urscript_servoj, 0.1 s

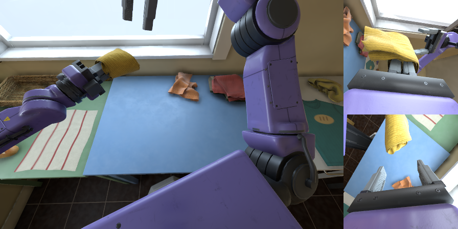R joints 126 19 82 47 81 143 -130, 540 -110 1273, -15 35 -92, 91 41 1, 79. L joints 99 58 86 124 -94 5 -86, 497 -7 1189, 40 -91 7, -8 4 100, 8. Torso joints 732. Base. Head -24 57. Camera 114 -28 1434, 49 -22 -84, -41 -91 0
servoj([2.1986, 0.3278, 1.4232, 0.8153, 1.4079, 2.5025, -2.2766]) # right
rq_move(41) # right
servoj([1.7231, 1.0082, 1.4929, 2.1561, -1.6415, 0.0871, -1.5003]) # left
rq_move(234) # left
set_torso([0.732])
set_base([0.000, 0.000, 0.0000])
set_head([-0.4190, 1.0018])

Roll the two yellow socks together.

servoj([2.1589, 0.3717, 1.4532, 0.8286, 1.4759, 2.4678, -2.2478]) # right
servoj([1.7797, 1.0046, 1.4458, 2.1560, -1.6065, 0.0990, -0.8838]) # left
rq_move(241) # left
set_torso([0.730])
set_base([0.000, 0.000, 0.0002])
